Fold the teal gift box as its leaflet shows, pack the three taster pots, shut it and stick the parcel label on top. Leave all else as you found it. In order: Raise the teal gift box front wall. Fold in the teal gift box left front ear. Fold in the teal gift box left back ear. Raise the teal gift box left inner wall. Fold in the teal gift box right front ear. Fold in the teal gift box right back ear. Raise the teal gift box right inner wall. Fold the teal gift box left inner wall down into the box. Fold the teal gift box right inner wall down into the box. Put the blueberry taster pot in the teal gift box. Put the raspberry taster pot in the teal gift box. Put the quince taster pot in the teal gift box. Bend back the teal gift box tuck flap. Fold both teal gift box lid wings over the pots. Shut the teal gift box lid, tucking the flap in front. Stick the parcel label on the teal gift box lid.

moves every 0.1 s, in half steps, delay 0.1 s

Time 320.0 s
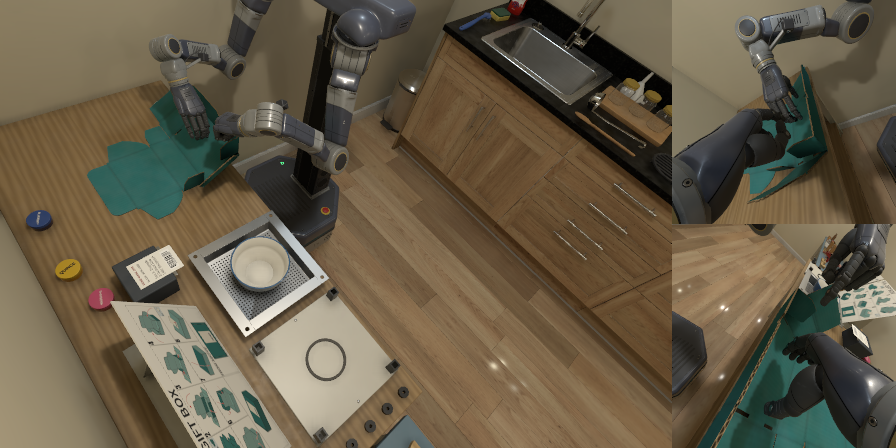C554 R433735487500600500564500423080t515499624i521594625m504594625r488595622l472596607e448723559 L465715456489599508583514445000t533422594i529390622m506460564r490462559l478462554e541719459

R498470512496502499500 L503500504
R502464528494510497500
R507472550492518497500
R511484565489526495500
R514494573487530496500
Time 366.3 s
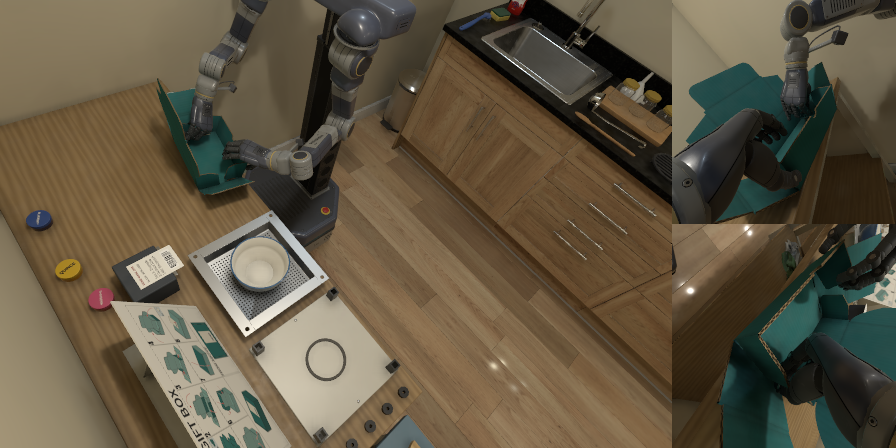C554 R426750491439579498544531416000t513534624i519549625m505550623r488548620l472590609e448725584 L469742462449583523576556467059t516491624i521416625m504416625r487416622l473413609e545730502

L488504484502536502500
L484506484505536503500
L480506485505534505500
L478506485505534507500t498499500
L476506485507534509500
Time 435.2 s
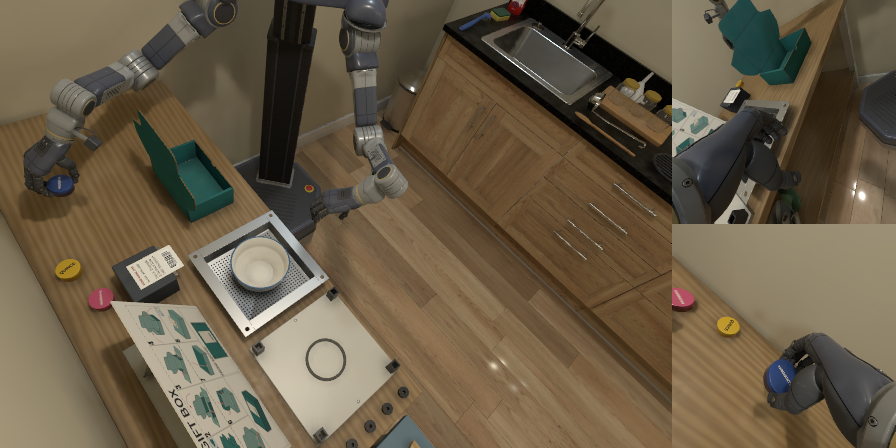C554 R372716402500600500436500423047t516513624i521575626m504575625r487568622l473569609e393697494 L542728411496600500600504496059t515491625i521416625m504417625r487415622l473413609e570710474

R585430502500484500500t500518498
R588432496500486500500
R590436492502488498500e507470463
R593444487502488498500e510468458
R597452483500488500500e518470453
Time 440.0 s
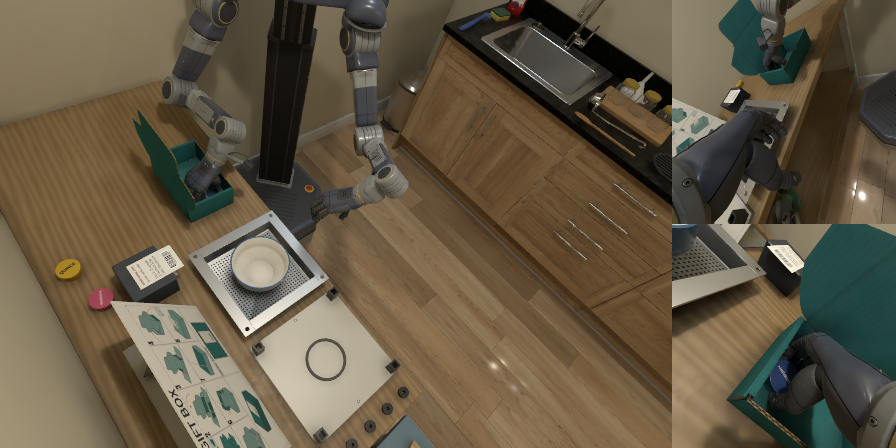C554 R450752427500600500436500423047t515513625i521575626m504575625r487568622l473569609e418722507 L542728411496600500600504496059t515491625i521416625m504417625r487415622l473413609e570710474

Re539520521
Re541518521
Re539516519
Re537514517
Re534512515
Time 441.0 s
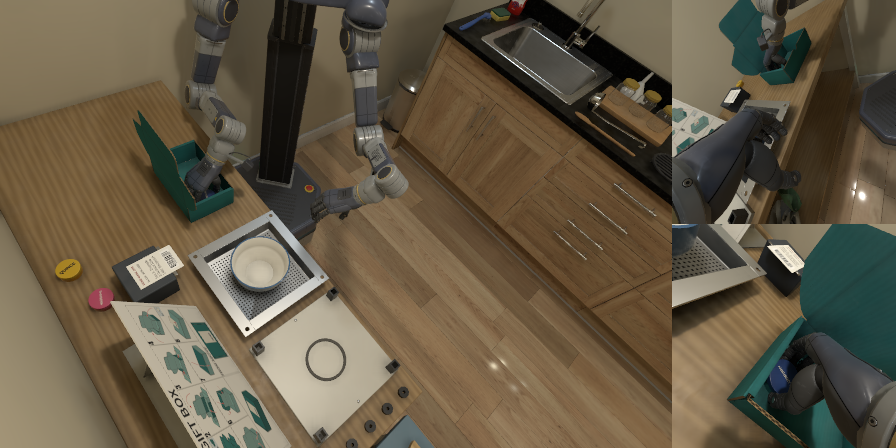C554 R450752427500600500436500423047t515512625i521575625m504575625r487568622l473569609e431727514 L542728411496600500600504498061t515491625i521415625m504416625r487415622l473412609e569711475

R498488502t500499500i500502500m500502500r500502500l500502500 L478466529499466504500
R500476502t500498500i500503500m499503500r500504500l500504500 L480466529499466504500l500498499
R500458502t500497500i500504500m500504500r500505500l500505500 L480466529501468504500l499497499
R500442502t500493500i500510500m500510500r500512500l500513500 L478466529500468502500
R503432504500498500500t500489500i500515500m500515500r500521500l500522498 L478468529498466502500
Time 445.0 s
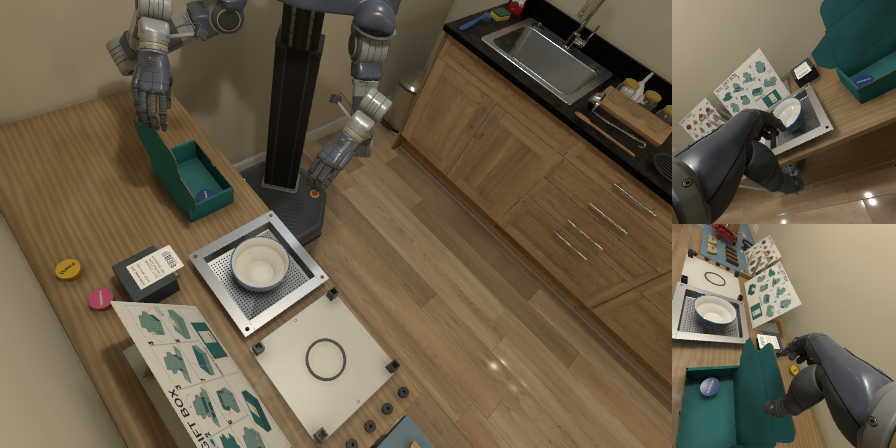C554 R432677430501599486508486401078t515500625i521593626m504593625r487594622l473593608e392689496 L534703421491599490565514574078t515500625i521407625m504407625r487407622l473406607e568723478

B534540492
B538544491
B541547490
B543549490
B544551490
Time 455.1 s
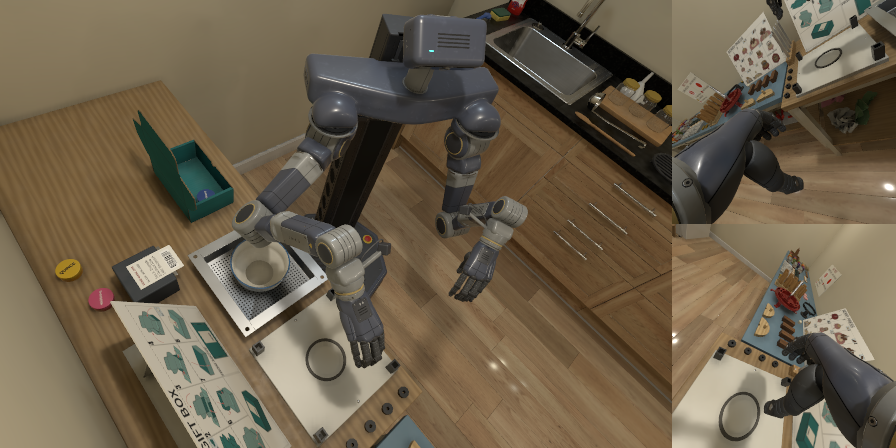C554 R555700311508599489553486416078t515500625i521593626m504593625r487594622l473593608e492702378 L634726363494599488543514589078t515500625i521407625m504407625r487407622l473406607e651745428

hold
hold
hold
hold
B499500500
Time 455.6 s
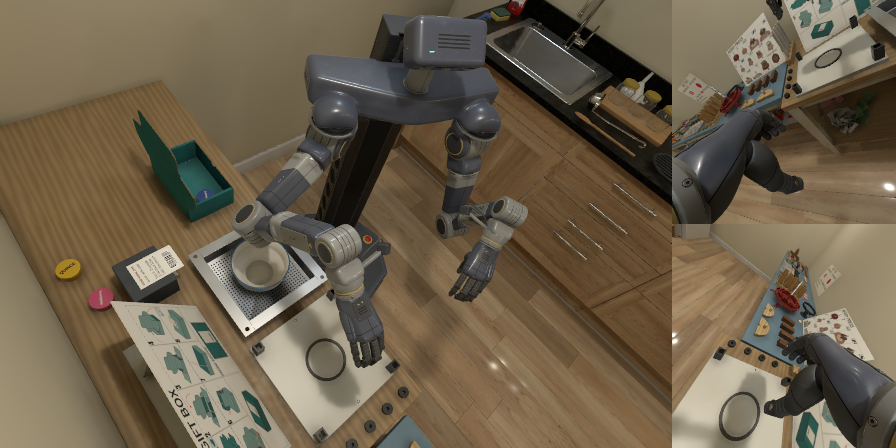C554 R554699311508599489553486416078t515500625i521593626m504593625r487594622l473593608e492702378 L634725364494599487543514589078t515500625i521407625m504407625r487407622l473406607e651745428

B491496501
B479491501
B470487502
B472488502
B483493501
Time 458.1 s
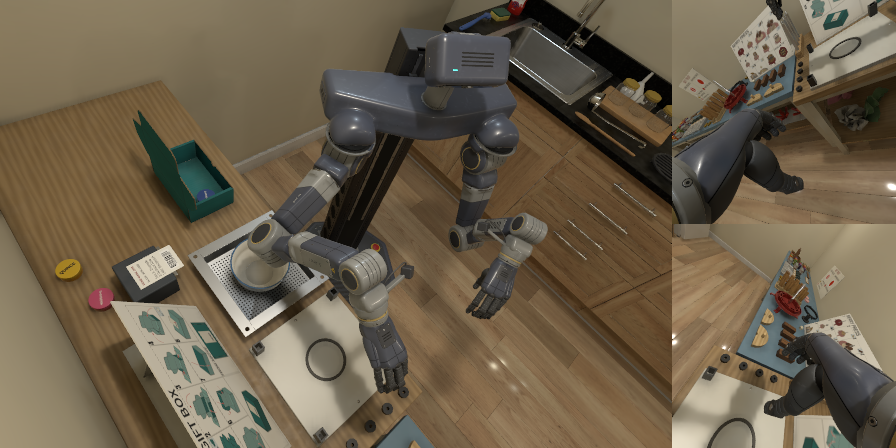C554 R566700300507599489554487417078t515500625i521593626m504593625r487594622l473593608e502702367 L645726353494599488542514590078t515500625i521407625m504407625r487407622l473406607e661745418

hold
hold
hold
hold
hold
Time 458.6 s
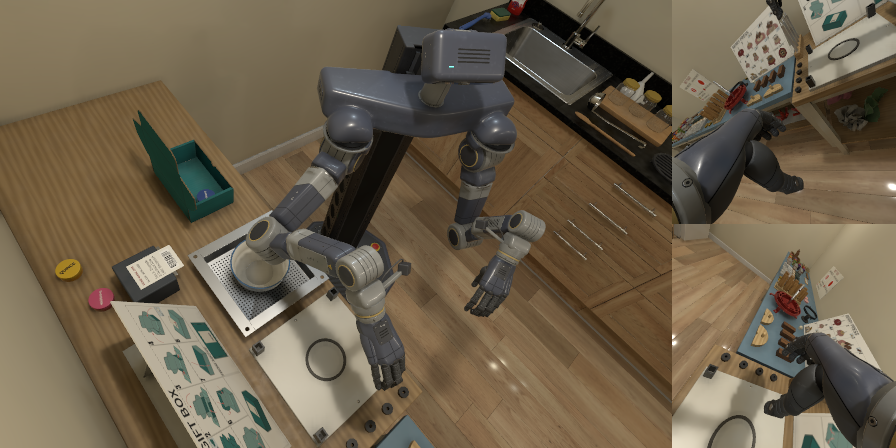C554 R565700301508599489554486417078t515500625i521593626m504593625r487594622l473593608e502702368 L644726354494599488542514590078t515500625i521407625m504407625r487407622l473406607e661745419

hold
hold
R458498514500516500500
R417496528502532500500
R398492534502538500500
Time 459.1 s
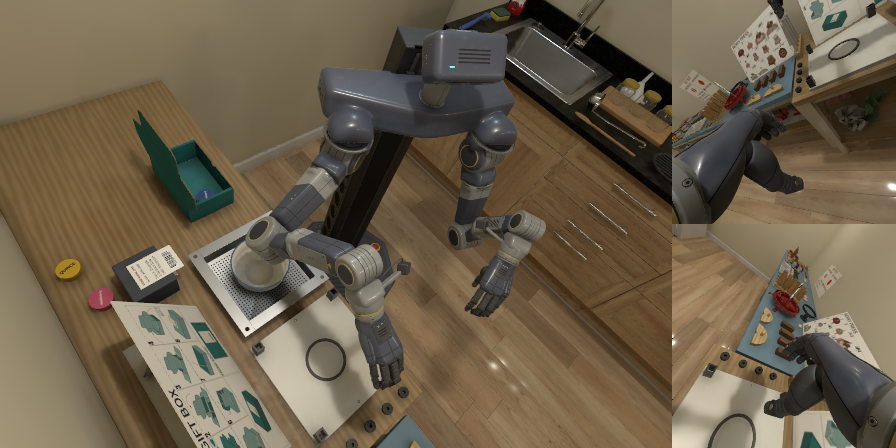C554 R558699303507599488546486412078t515500625i521593626m504593625r487594622l473593608e497704371 L644725354494599488542514589078t515500625i521407625m504407625r487407622l473406607e661745419

R398492534500538502500e455504543
R399492532502536502500e457502542
R399494530502536502500e463502541
R399494530502538502500e467504541
R399494532502538500500e469502541
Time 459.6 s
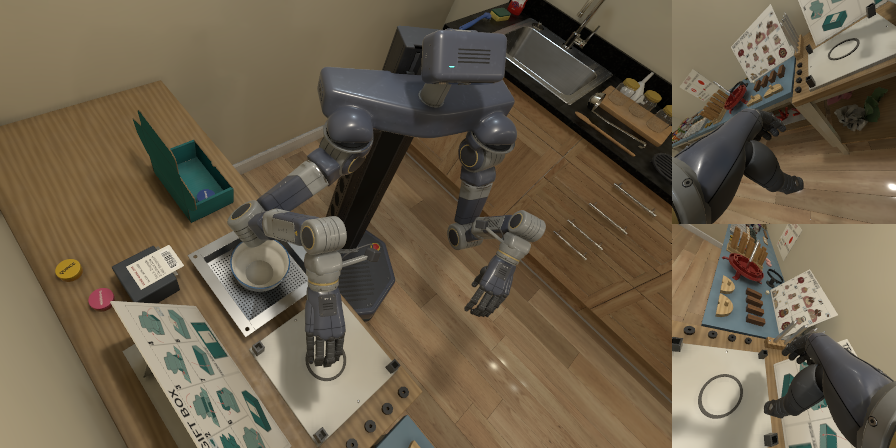C554 R530698311502599488512488402078t515500625i521593626m504593625r487594622l473593608e486706384 L644725354494599487542514589078t515500625i521407625m504407625r487407622l473406607e661745419

R402496534502536500500e472502542
R404498534502536502500e475502540
R406498533502538502500e477502539
R406500533502538500500e479502539
R406502535502538500500
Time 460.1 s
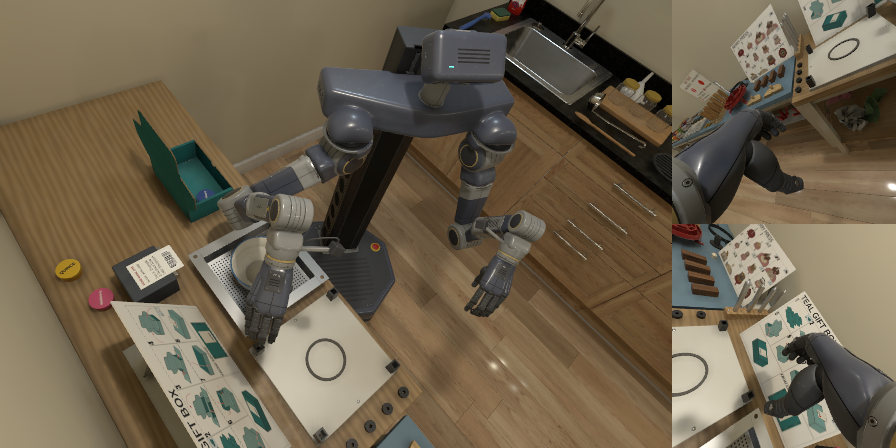C554 R502697320498599489477489403078t515500625i521593626m504593625r487594622l473593608e479707396 L644725354494599487542514589078t515500625i521407625m504407625r487407622l473406607e661745419

R408506535502538500500
R408506535502536502500
R408508535502536502500
R408510533502538500500e489500534
R406512533502538500500e489498534
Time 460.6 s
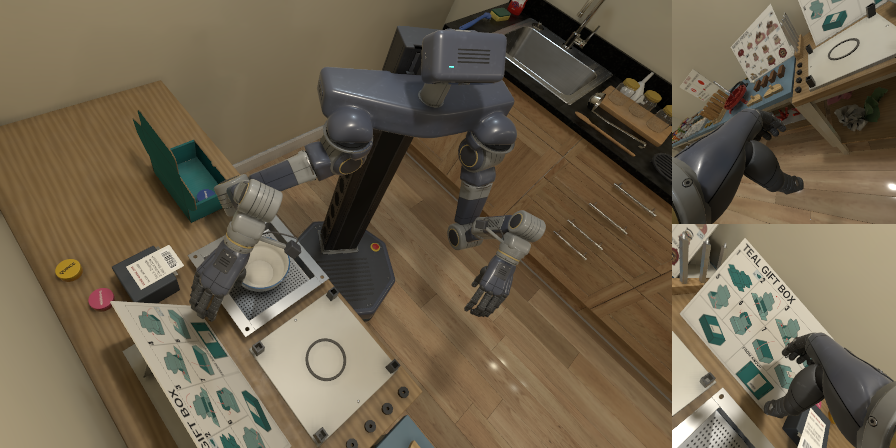C554 R475700329496600493444491418078t515500625i521593626m504593625r487594622l473593608e476708406 L644725354494599487542514589078t515500625i521407625m504407625r487407622l473406607e661745419

R403514532502538500500e492500529
R403516530500538500500e493502525
R401518530500536500500e495500521
R401520528502536500500e496498515
R400522524502536500500e495494509
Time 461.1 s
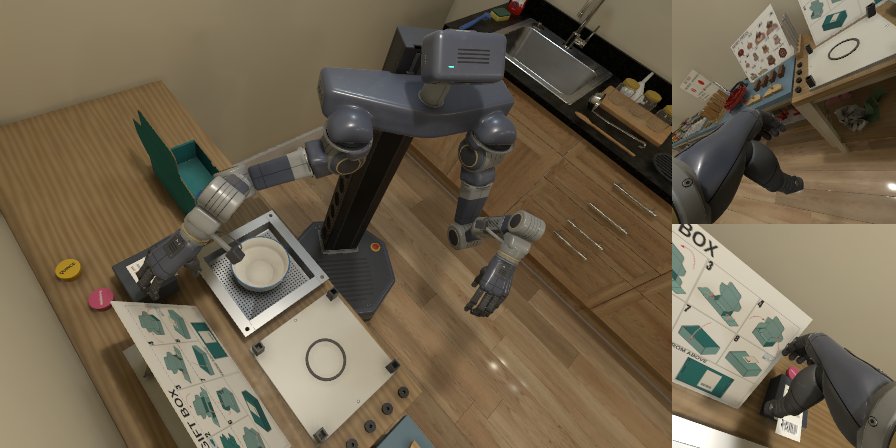C554 R448705337495600496418493443078t515500625i521593626m504593625r487594622l473593608e474708412 L644725354494599487542514589078t515500625i521407625m504407625r487407622l473406607e661745419

R400524522500536500500e495492505
R400524520500534500500e496488499
R401528518500534500500e497486490
R403532513500536500500e496480482
R404536509500536500500
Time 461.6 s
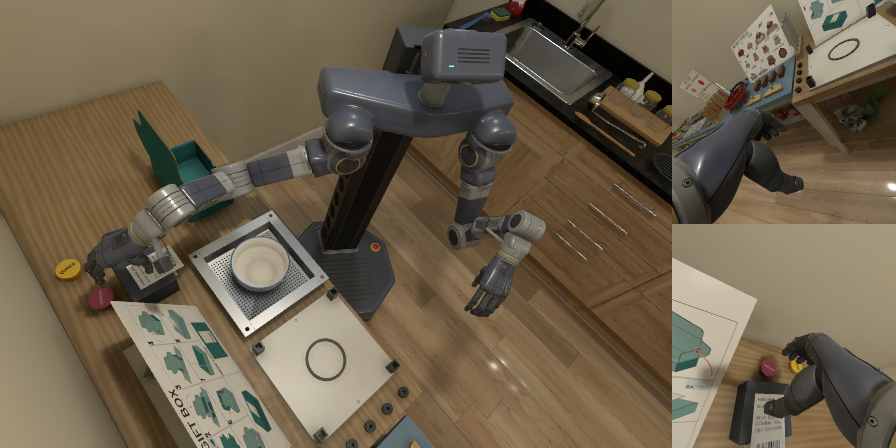C554 R419713342496600499404496473078t515500625i521593626m504593625r487594622l473593608e472704411 L644725354494599487542514589078t515500625i521407625m504407625r487407622l473406607e661745419

R412544504500536500500
R423554499500536498500
R447568493500534498500
R474580489500530498500
R500586488498522498500
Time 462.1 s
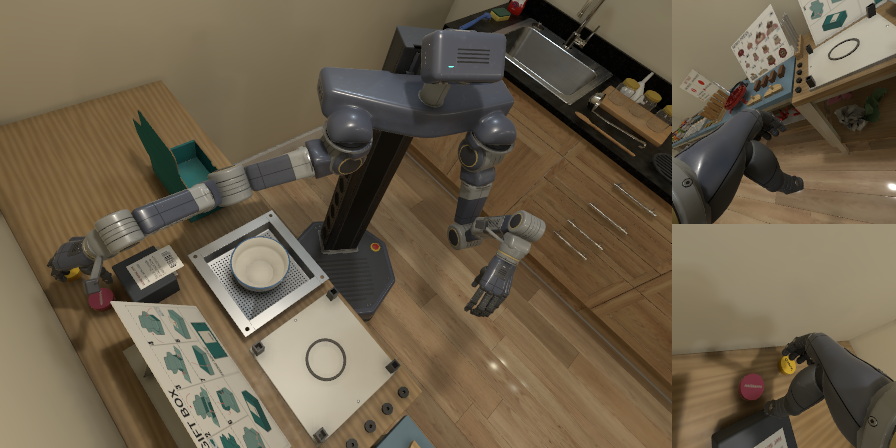C554 R399729342499600501400499507078t515500625i521593626m504593625r487594622l473593608e474699399 L644725354494599487542514589078t515500625i521407625m504407625r487407622l473406607e661745419

R517580490498516498500
R514550496
hold
hold
hold
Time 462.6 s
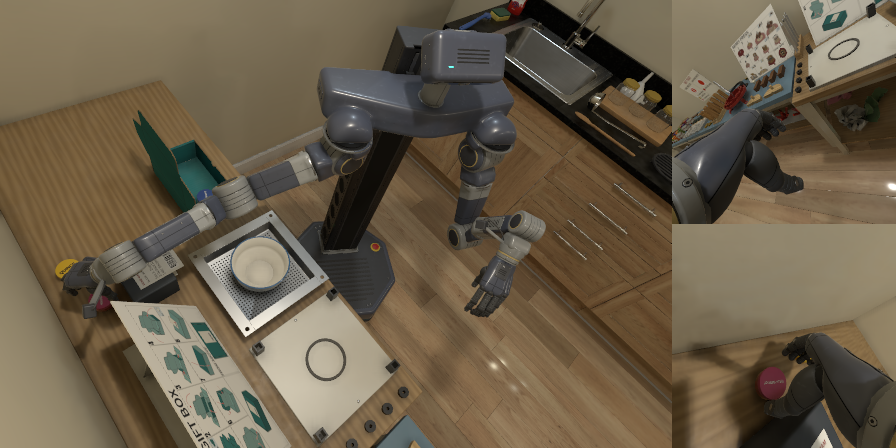C554 R401743340500600500401500516078t515500625i521593626m504593625r487594622l473593608e477703397 L644725354494599487542514589078t515500625i521407625m504407625r487407622l473406607e661745419

hold
hold
R504496499
hold
hold
R502498502
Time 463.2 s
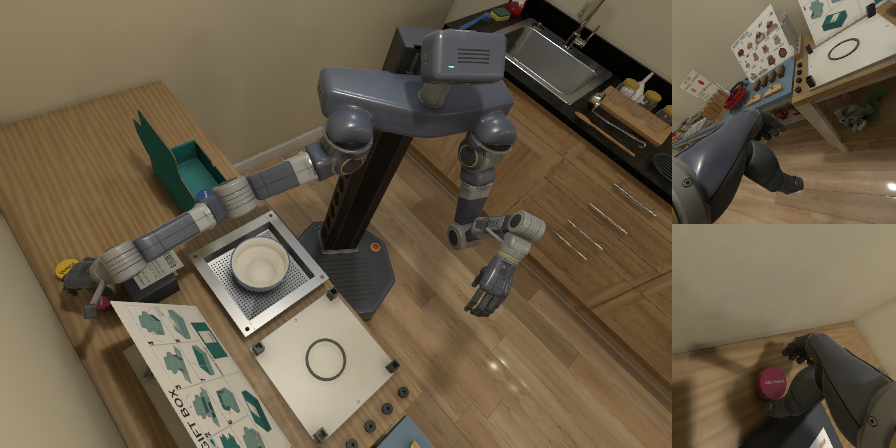C554 R401743340500600500401500516078t515500625i521593626m504593625r487594622l473593608e477703397 L644725354494599487542514589078t515500625i521407625m504407625r487407622l473406607e661745419

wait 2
R507516505t500504500i500496500m500495500r500495500l499495502
R509534507
R507542505t500504500i500496500m500495500r500495500l500495501e503514506
R502540502t500504500i500496500m500495500r500495500l500496500
R502524502t500504500i500496500m500495500r500495500l500497500
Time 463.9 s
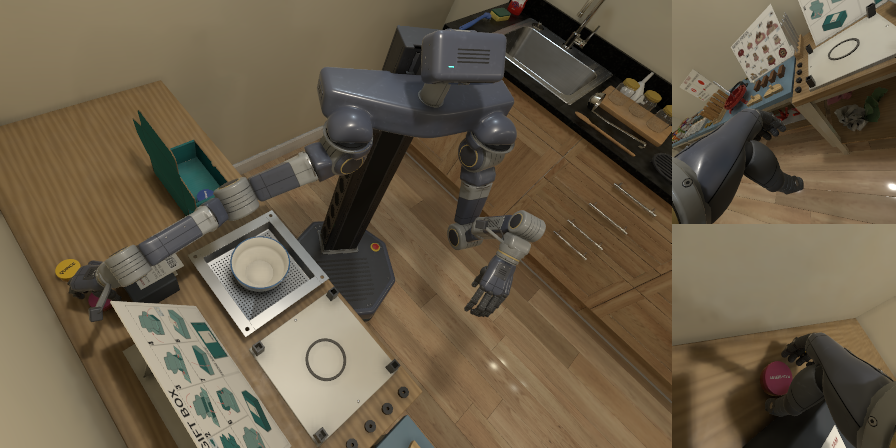C554 R402750341500600500401500516069t515504625i521588626m504587625r487588622l473587610e478706399 L644725354494599487542514589078t515500625i521407625m504407625r487407622l473406607e661745419

Rt500504500i500496500m500495500r500495500l500496500
R502496502t500504500i500496500m500495500r500495500l500496500
Rt500504500i500496500m500495500r500495500l500496500
Rt500504500i500496500m500495500r500495500l500496500
Rt500504500i500495500m500495500r500495500l500496500
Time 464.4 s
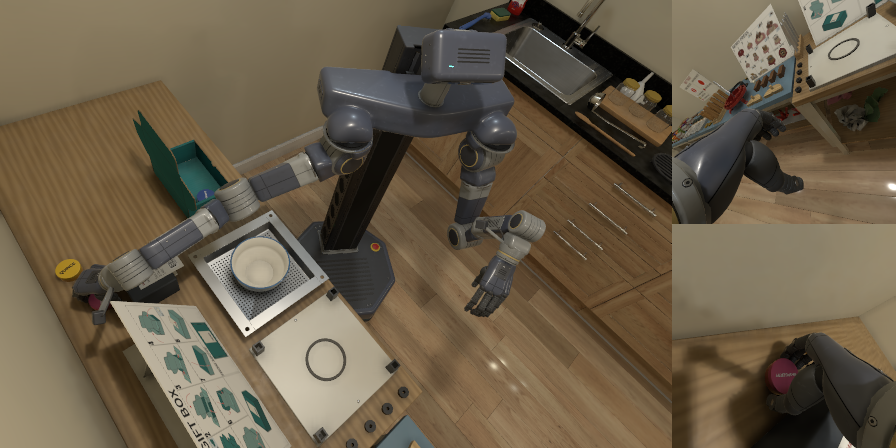C554 R402752341500600500401500516055t515510625i521582626m504580625r488580622l473581609e478707398 L644725354494599487542514589078t515500625i521407625m504407625r487407622l473406607e661745419

Rt500504500i500495500m500495500r500495500l500496500
Rt500499500i500495500m499500500r500495500l500496500
Ri500494500r500495500l500496500
Rt500503500i500499500m500498500
Rt500512499i500497499m500496499
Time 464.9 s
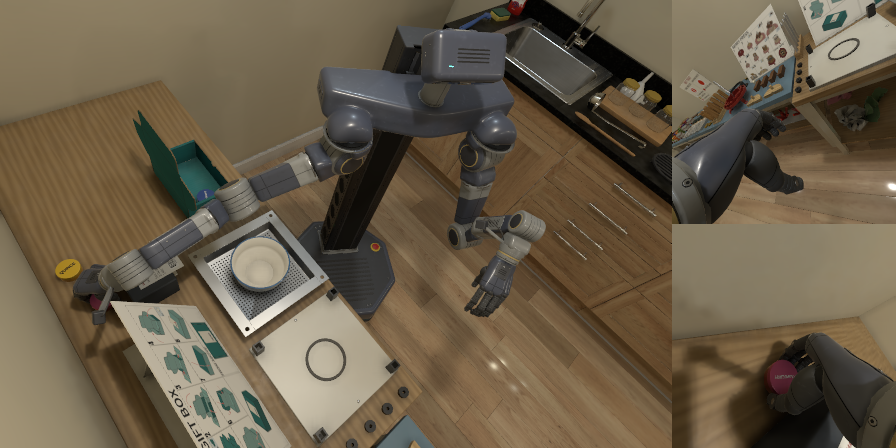C554 R402752341500600500401500516051t515510625i521575626m504577626r488572622l473574609e478707398 L644725354494599487542514589078t515500625i521407625m504407625r487407622l473406607e661745419

Rt501519498i500494499m500495499
Rt501519497i500491498m500494498
Rt501519497i499489498m501492498r500498500l500498500
Rm501491498l500497500
hold
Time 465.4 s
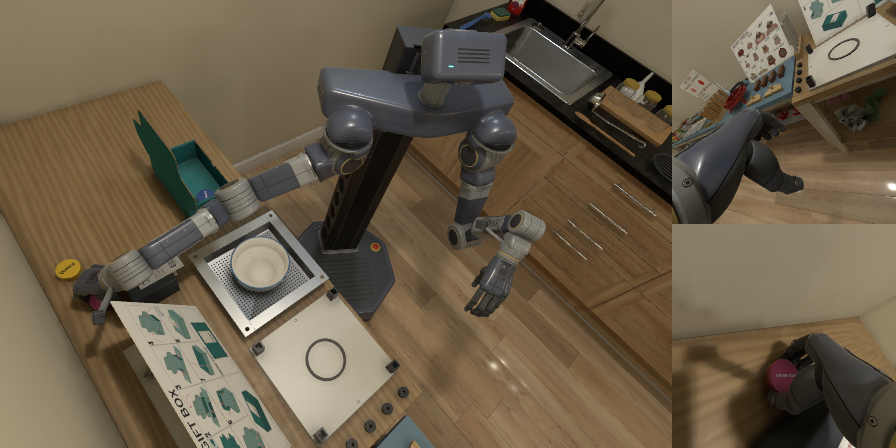C554 R402752341500600500401500516047t516514624i521576625m504577626r488570622l473572609e478707398 L644725354494599487542514589078t515500625i521407625m504407625r487407622l473406607e661745419

R502486502
R502476502
R501470504
R501474504
R502482502
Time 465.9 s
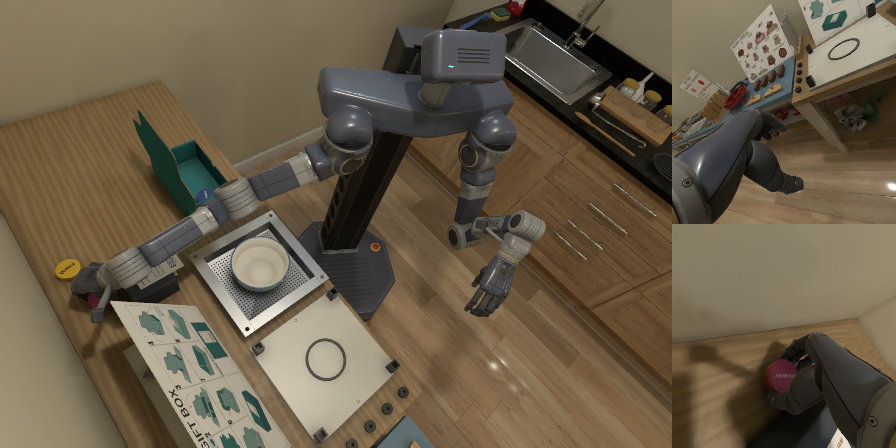C554 R402748341500600500401500516047t516514624i521576625m504577626r488570622l473571609e477705399 L644725354494599487542514589078t515500625i521407625m504407625r487407622l473406607e661745419

hold
hold
hold
hold
R500488502e500488498 L502490502e500490498
R500472502e500472498 L502474502e500474498
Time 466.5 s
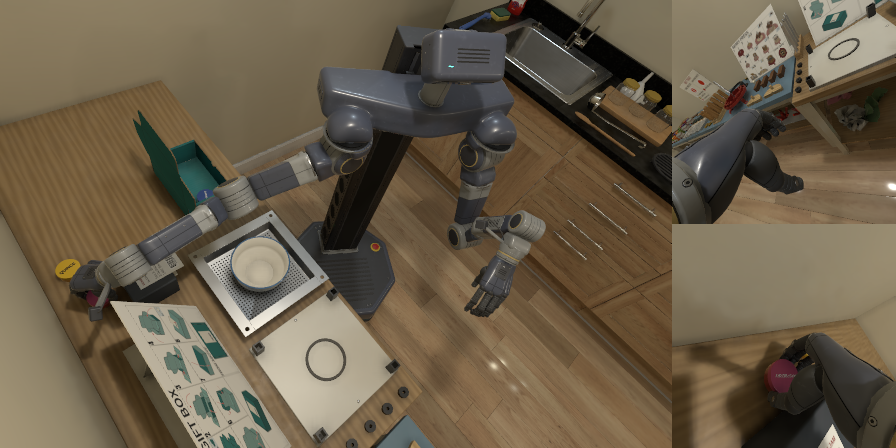C554 R402747341500600500401500516047t516514624i521576625m504577626r488570622l473571609e477704399 L644725354494599488542514589078t515500625i521407625m504407625r487407622l473406607e661744418

R503456504e500460498 L500458502e502460498
R503448504e500454498 L501450504e503454494
R503446504e499454496 L503448504e505454489
R502452502e499456496 L502454502e501458494
R502458502e500458498 L502460502e500460500
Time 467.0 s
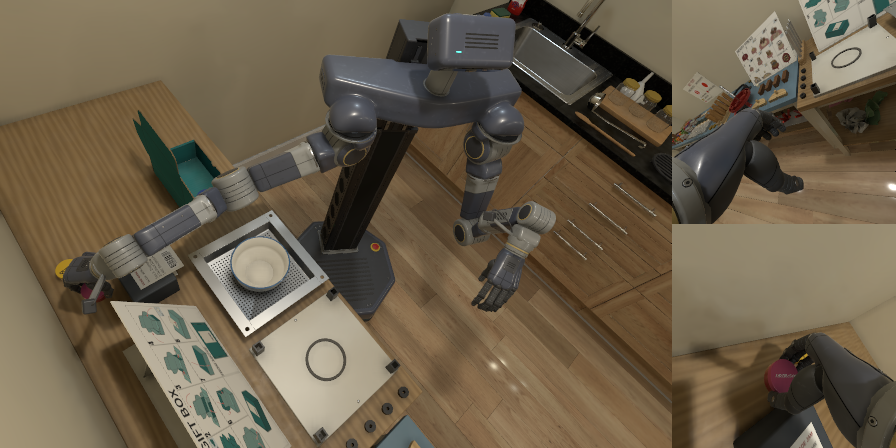C554 R402734341500600500401500516047t516514624i521576625m504577626r488570622l473571609e477693399 L644713354494599487542514589078t515500625i521407625m504407625r487407622l473406607e662732417

R502462502e502460498 L502464502e499462504
R503472504e504464497 L500474502e494468513
R503486504t499518497i500489498 L501488504
hold
L502500502
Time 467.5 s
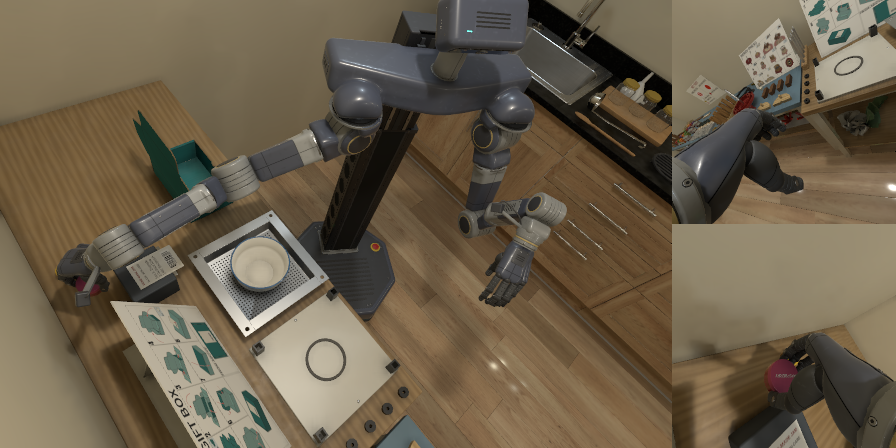C554 R402728341500600500401500516047t515514624i521576625m504577626r488570622l473571609e477686399 L644706354494599488542514589078t515500625i521407625m504407625r487407622l473406607e661726419

hold
hold
R521466503500488500500 L543486518500490500500
R545438504500476500500 L583476531500480500500
R570442509500468500500 L600472535498476500500
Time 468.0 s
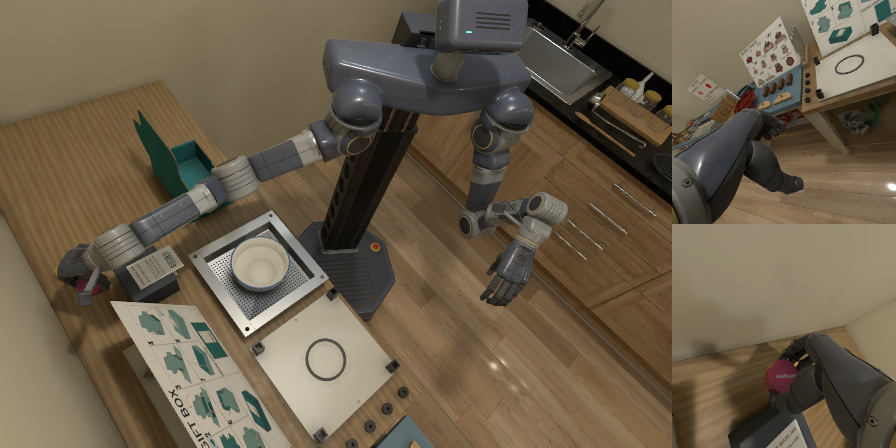C554 R406722340500600500400500507047t515514624i521576625m504577626r488570622l473571609e476689403 L652704357495599487536514592078t515500625i521407625m504407625r487407622l473406607e664725419

R588462508500464500500 L598472535500476500500e549486507
R598474507500464500500t501518497e511542549 L594474537502476500500e565482517
R602478506500462498500e512536543 L593474542500474500500e571480531
R601480502500462498500e512532531 L591474546500472500500e573480542
R598480496502462498500e513526520 L589474548500472500500e569476547
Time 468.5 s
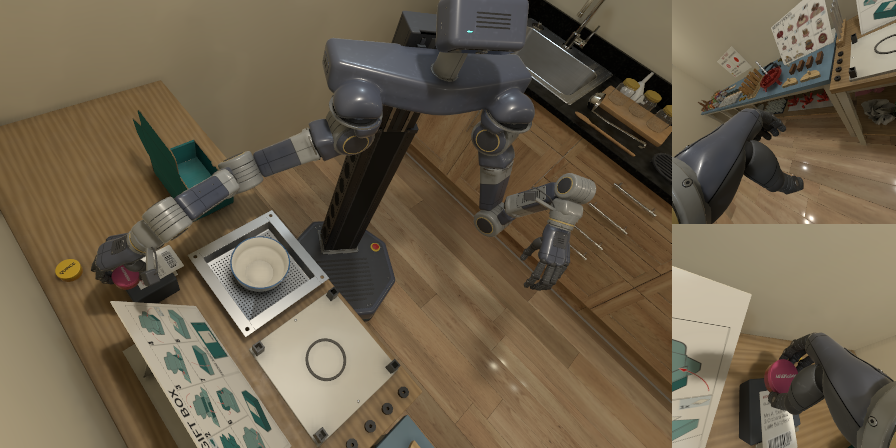C554 R430714342499600500403499476047t515514624i521576625m504576626r488570622l473571609e479700416 L676697366498599486514514598078t515500625i521407625m504407625r487407622l473406607e680721425

R593484489502462498500e512520511 L589474548500474500500e561474550
R591488483500462498500e511516505 L589474548500474500500e558470557
R592492481500462498500e510514501 L588474552500474500500e556468567
R592494479500464500500e510512497 L585474557500472500500e549466576
R592496481500464500500t502518497r500499499 L574478565500470500500e538468584
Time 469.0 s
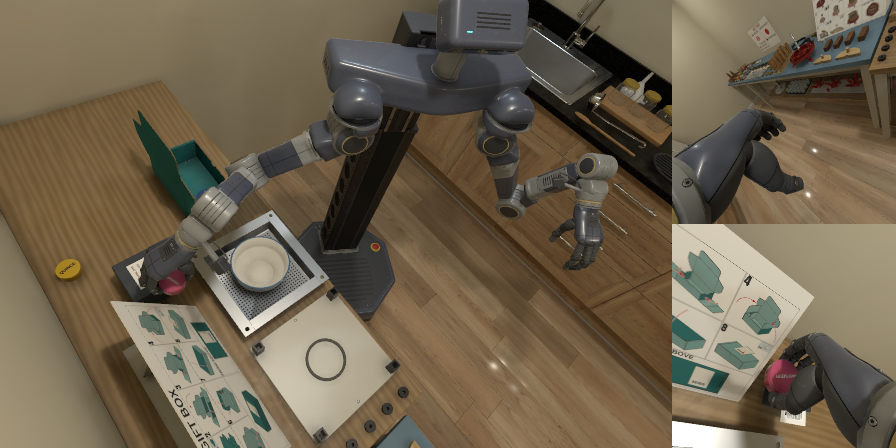C554 R455711338500600500417500444047t515514624i521576625m504576626r488570622l473571609e482705417 L700690380501599486489514598078t515500625i521407625m504407625r487407622l473406607e696713443

R595498487500462498500 L558484571500466500500e523474590
R598500495500462498500 L534492574500464500500e503486580
R599500502500464500500 L511498577500464500500e488502556
R600500510500466500500 L486506577500464500500e475514540
R601500518502468498500 L473510570502466500500e472514544
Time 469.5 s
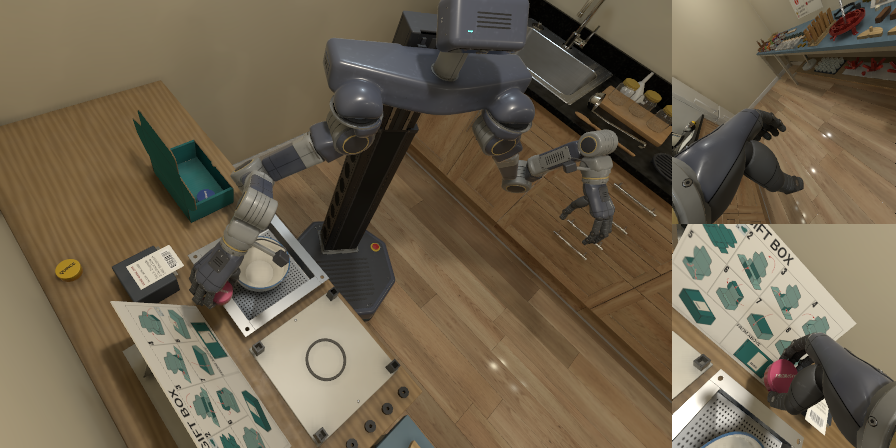C554 R482711336499600500442499419047t516514624i521576625m504576626r487569621l473571609e486709417 L711688400506599487458514589078t515500625i521407625m504407625r487407622l473406607e695711462

R597500527502472498500 L480508543502478500500e483504535
R591498532500474500500 L494502515
R586496535500476500500 L500500502500500500500
R582498539500478498500
R581496547500480498500e512514502
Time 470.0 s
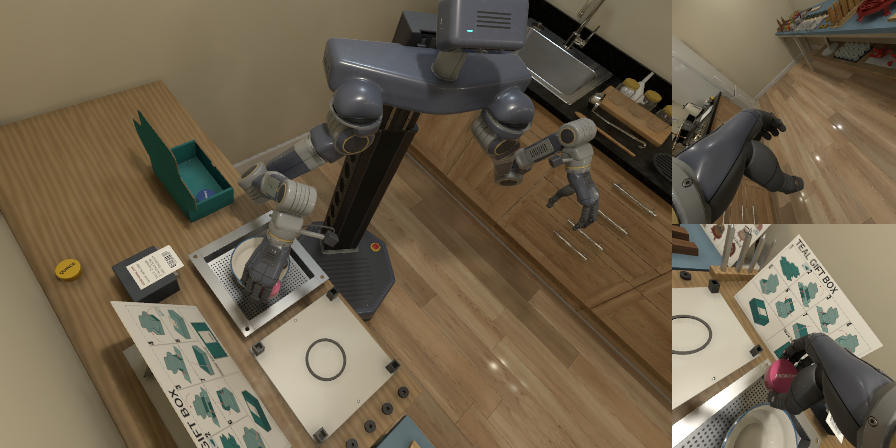C554 R508711343499600500465500406047t516514624i521576625m504576626r487569621l473571609e492714418 L707689407508599488446514583078t515500625i521407625m504407625r487407622l473406607e693712466

R582494555502482500500e508508497
R585494559502482500500e497498494
R580494556500482498500e479482495
R547498536500488498500e481480497
R514500512
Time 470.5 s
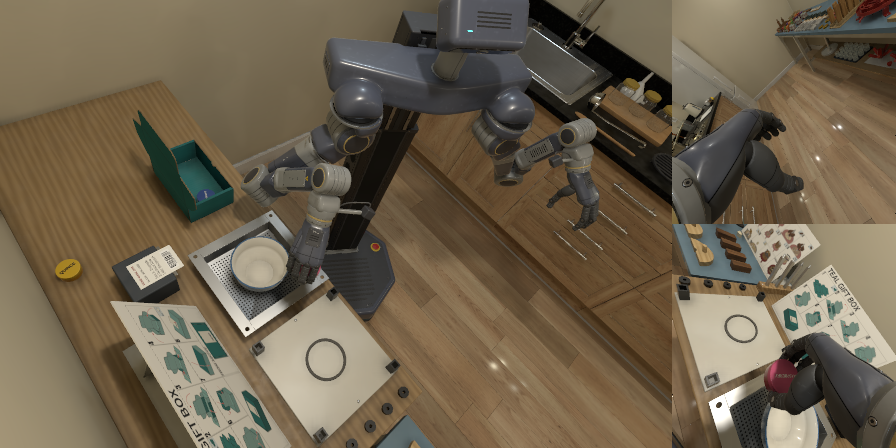C554 R530710358500600499482499402047t516514624i521576625m504576626r487569621l473571609e490713417 L707689407508599488446514583078t515500625i521407625m504407625r487407622l473406607e693712466

hold
Rt500518498m500492498r500500501
hold
hold
hold
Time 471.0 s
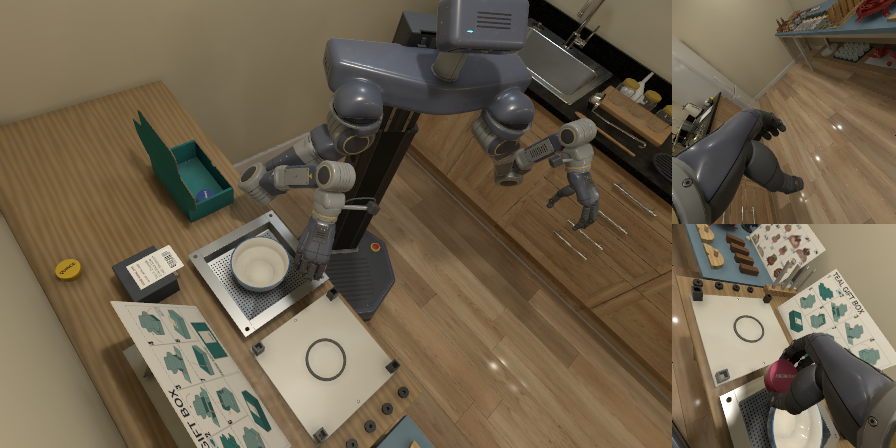C554 R531710358500600500482500402047t516514624i521576625m504576626r487570622l473571609e490713417 L707689407508599488446514583078t515500625i521407625m504407625r487407622l473406607e693712466

R498500502
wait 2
R498498502
hold
B500500499
B500500495
B500499490
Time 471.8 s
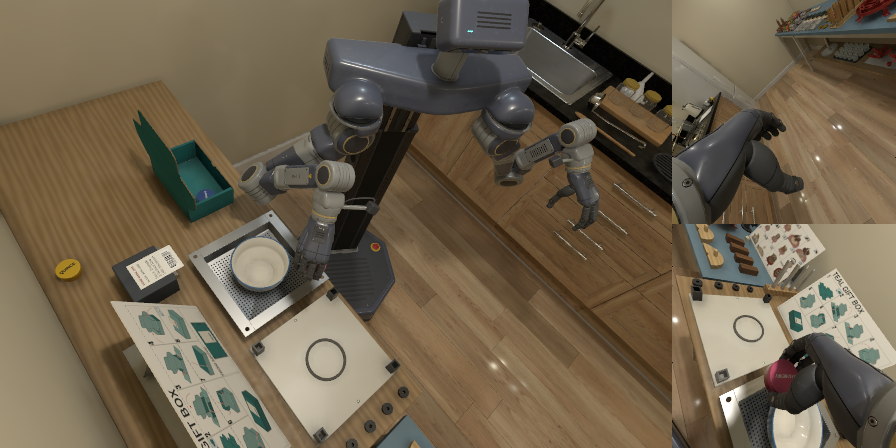C554 R530710358500600500482500402047t516514624i521576625m504576626r487570622l473571609e490713418 L707689406508599488447514584078t515500625i521407625m504407625r487407622l473406607e693712466

B501499484
Rt499518497 B501498479
B501498473
B501497469
B501497464
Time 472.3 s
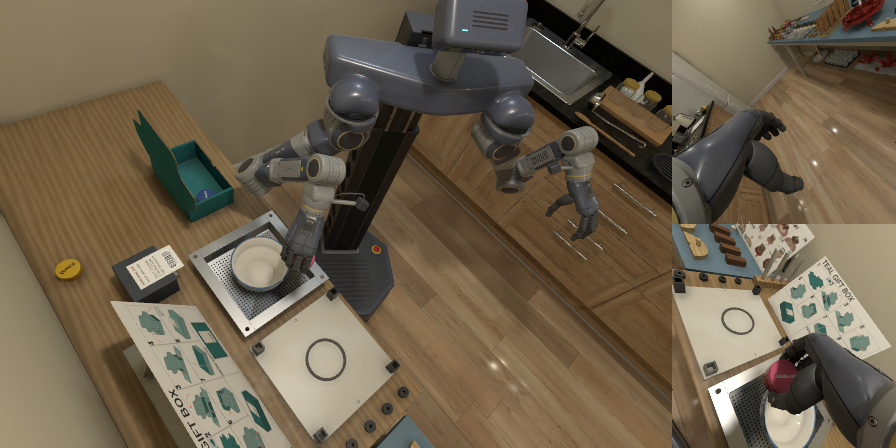C554 R521710363500600500473500404047t515514624i521576625m504576626r487570622l473571609e486713427 L701689395506599488454514588078t515500625i521407625m504407625r487407622l473406607e693712456

B501497459
B501497454
B501496450
B501495445
B501495441
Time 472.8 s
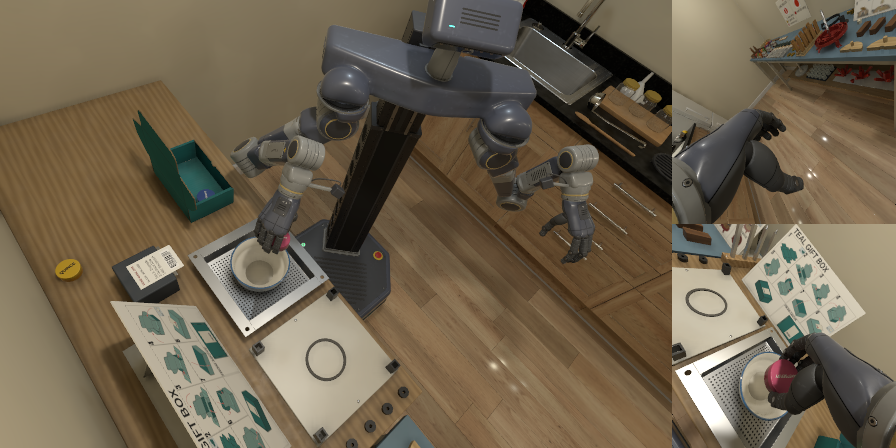C554 R503710376500600500456500410047t515514624i521576625m504576626r487570622l473571609e480713445 L686689375504599487471514595078t515500625i521407625m504407625r487407622l473406607e689712436

B502495438
B502495434
B502495431
B502495428
B502494425
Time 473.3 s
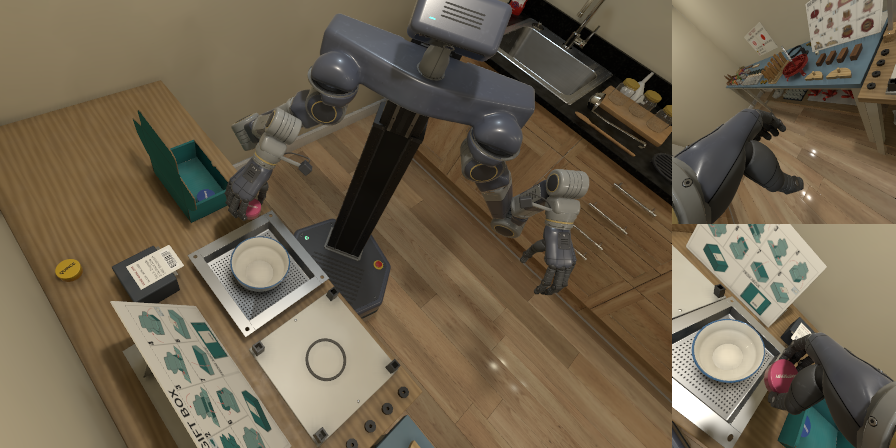C554 R483710400500600500434500425047t515514624i521576625m504576626r487570622l473571609e478713472 L659689351501599486497514599078t515500625i521407625m504407625r487407622l473406607e677712409

B502494423
B502494421
B502493419
B502493418
B502493417
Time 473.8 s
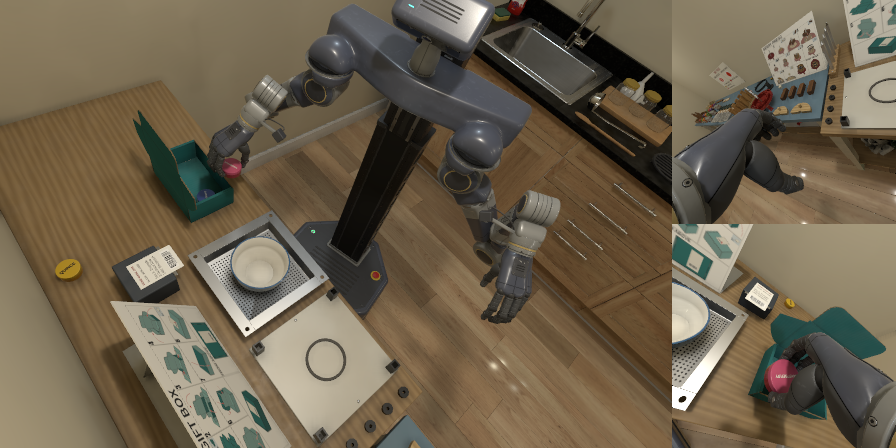C554 R467710434500600500414500448047t515514624i521576625m504576626r487570622l473571609e485713504 L620689333496599487527514595078t515500625i521407625m504407625r487407622l473406607e655712383

Rt501518498i499490499r500499499 B502494416
B502493416
Rr500497499 B502493416
B502493416
B501494417
